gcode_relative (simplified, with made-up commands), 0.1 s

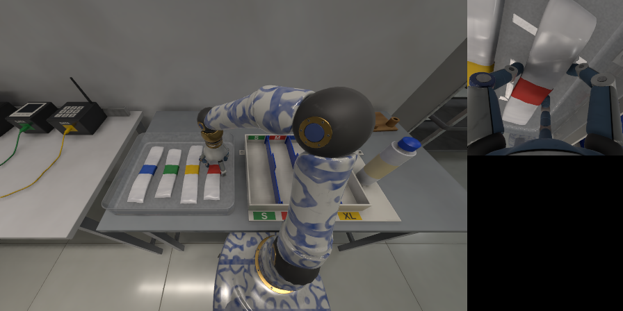R 395 215 20, 3 -3 -100, -9 -100 2, 73, tips 0 -47 146, 38 23 146, -37 22 146. Base. Head 0 52. Camera 16 151 569, 62 0 -78, 0 -100 0

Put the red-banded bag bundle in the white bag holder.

G91 G1 X0.0 Y0.1 Z10.3 A0.0 B0.0 C0.0 S56.9
